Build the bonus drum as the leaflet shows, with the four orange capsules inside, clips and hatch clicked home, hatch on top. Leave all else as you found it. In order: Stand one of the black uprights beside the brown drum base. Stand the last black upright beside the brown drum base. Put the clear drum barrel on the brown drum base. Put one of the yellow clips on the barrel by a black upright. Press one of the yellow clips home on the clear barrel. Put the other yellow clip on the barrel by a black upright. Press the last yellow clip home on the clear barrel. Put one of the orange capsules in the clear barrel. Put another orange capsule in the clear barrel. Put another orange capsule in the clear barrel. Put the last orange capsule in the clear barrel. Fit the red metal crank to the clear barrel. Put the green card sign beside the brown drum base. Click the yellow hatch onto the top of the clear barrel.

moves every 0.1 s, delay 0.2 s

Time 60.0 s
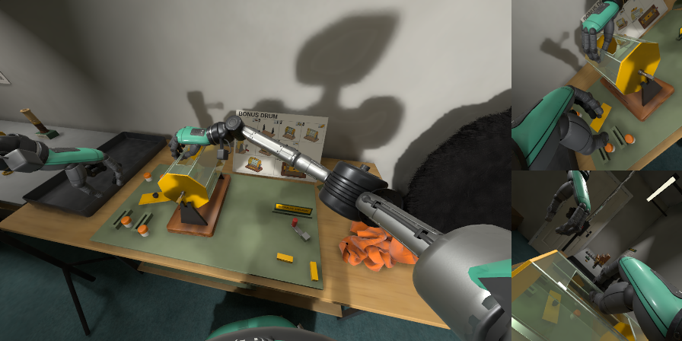C542 R440587363444583510417444497000t516544623i520557625m505555624r487552621l473553609e547563305 L408579326500600499463500407031t515476624i524431625m507430626r490460566l478461559e393583240 E491540

Re500498501
hold
R501497500
Rt501535479i499476488
hold
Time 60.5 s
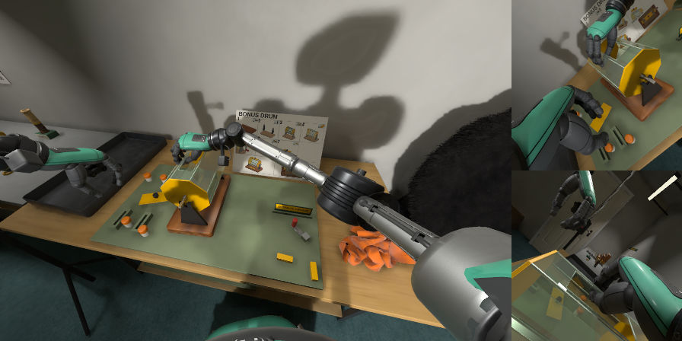C542 R439592363444583510417444497000t516544623i520557625m505555624r487552621l473553609e547565305 L408579326500600499463500407031t515476624i524431625m507430626r490460566l478461559e393583240 E491540

hold
R500499499
R500501499501500498500
R500503499
R501503499
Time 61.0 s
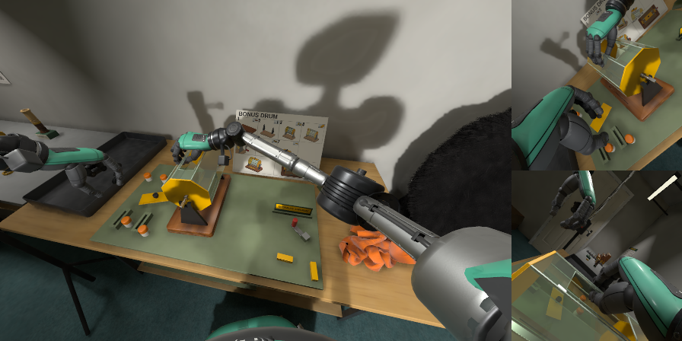C542 R439592363445583510417445497000t516544623i522557625m505555624r487553621l473553609e546565305 L408578326500600499463500407031t515476624i524431625m507430626r490460566l478461559e393583240 E491540

R501503499
R501503500
R500504500
R501505499
R501504499
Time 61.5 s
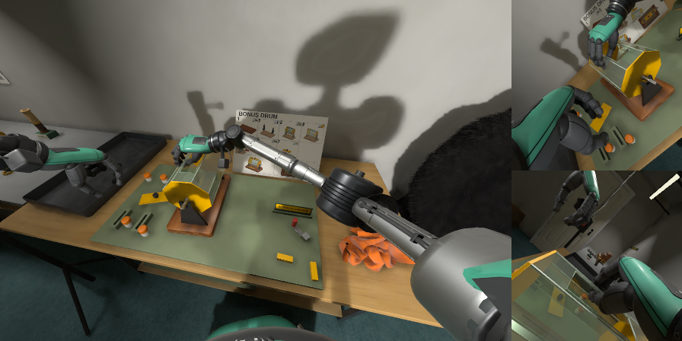C542 R439595363445583511416445497000t516544623i522557625m505555624r487553621l473553609e546566304 L408578326500600499463500407031t515476624i524431625m507430626r490460566l478461559e393583240 E491540

R501503500
R501503500500499499500
R501504499
R501504499
R500503499
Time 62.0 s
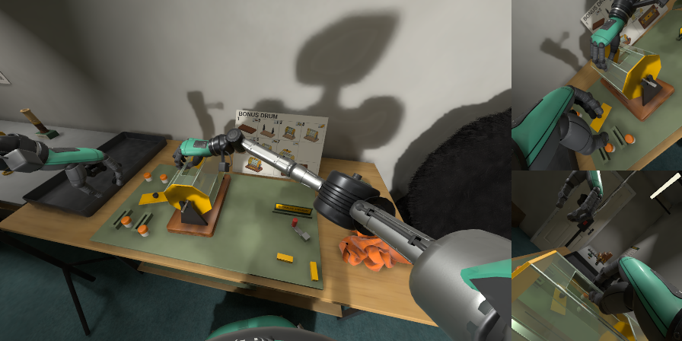C542 R439598363445583510416445497000t516544623i522557625m505555624r487553621l473553609e545567303 L408578326500600499463500407031t515476624i524431625m507430626r490460566l478461559e393583240 E491540

R501503499
hold
R501497500
hold
hold
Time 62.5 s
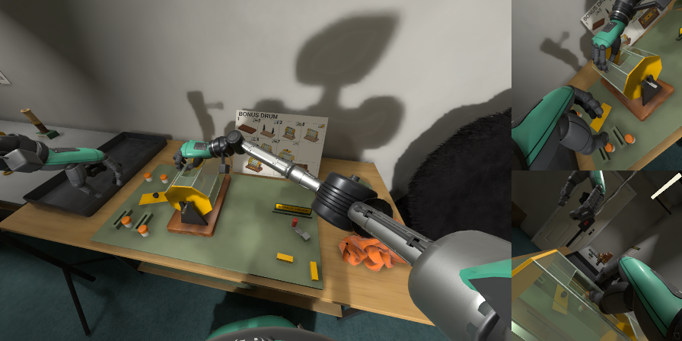C542 R439600363445583510416445496000t516544623i522557625m505555624r487553621l473553609e544567303 L408578326500600499463500407031t515476624i524431625m507430626r490460566l478461559e393583240 E491540

hold
R501498499
hold
R501500500500500500500t499520490i499486494m500494497r501499500
Rt500502500i500499500m500499500r500499500
R501500499500500500500t500499500i500501500m500501500r500501500l500501500
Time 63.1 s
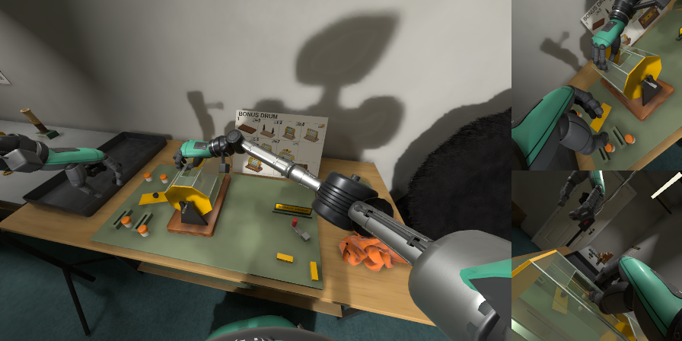C542 R439599363445583510416446496000t516544623i522557625m505555624r487553621l473553609e544567303 L408578326500600499463500407031t515476624i524431625m507430626r490460566l478461559e393583240 E491540

Rt500499500i500502500m500502500r500502500l500502500
Rt500499499m500502499r500503500l500503500
Rt500498500i500502500m500503500r500503500l500503500
R500500500t499490500i499508499m500508500r500509500l499510500
Rt499483501i500515499m500513501r500515500l499515501
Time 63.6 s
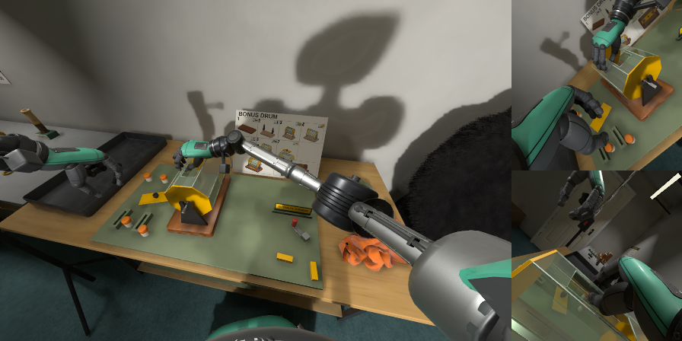C542 R439599363445583510417445496003t517541623i522560626m505558624r487555621l473555608e544568303 L408578326500600499463500407031t515476624i524431625m507430626r490460566l478461559e393583240 E491540

Rt499479501i499518500m499516501r500519500l499518501
Rt499479501i500517501m499517501r500519500l500518501
Rt500485500m499512500r500514500l501513500
Rt500491500i500504500l501508499
Rl500505499
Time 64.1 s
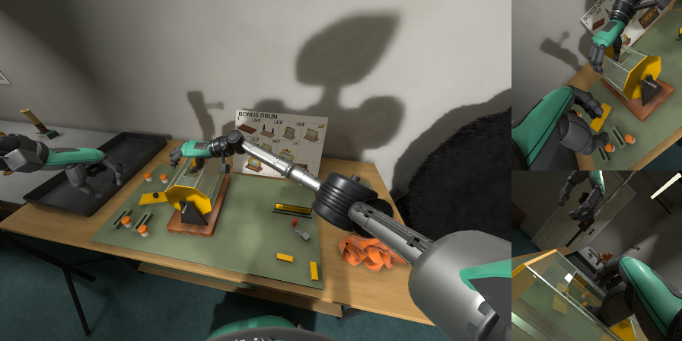C542 R439599363445583510416445496048t515517625i521581626m504578626r487578621l472579610e544567303 L408578326500600499463500407031t515476624i524431625m507430626r490460566l478461559e393583240 E491540

Rm500501500
Rl500502500
hold
R500495500
R500486500
R501473499
